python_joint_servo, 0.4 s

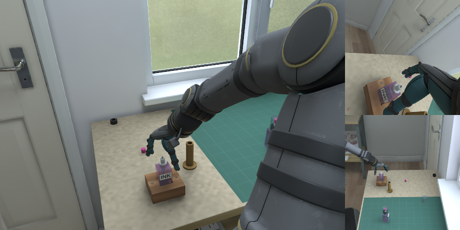R joints -91 -27 -117 118 6 22 -52, 455 -151 107, 0 0 -100, 97 23 0, 81, tips 13 -10 103, 20 88 105, 5 89 106. Torso joints 460. Base. Camera -7 120 518, 74 -49 -47, -56 -83 -3
arm.servo_j([-1.597, -0.476, -2.037, 2.057, 0.106, 0.393, -0.914])
arm.gripper.move(0.081)
arm.move_thumb(0.013, -0.010, 0.103)
arm.move_index(0.020, 0.088, 0.105)
arm.move_middle(0.005, 0.089, 0.106)
torso.move(0.460)
base.move(0.000, 0.000, 0.000)

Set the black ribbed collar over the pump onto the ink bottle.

arm.servo_j([-1.603, -0.454, -2.047, 2.053, 0.150, 0.405, -0.943])
arm.move_thumb(0.013, -0.011, 0.104)
arm.move_index(0.020, 0.089, 0.105)
torso.move(0.479)
